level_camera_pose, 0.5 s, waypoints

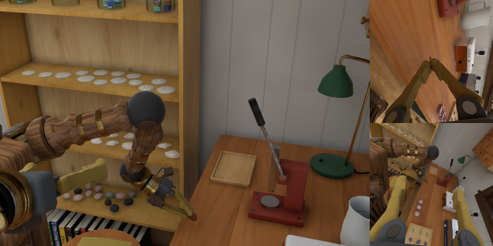R -176 328 487, 24 32 91, 96 -18 -19, 100. L 7 785 952, 79 58 -21, 56 -82 -15, 2. Camera 1703, 0 45 89, 100 0 0
R456582372524532591596482481100 L502696488579558479556418485002

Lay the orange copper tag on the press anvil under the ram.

L550690511582557491557418493000
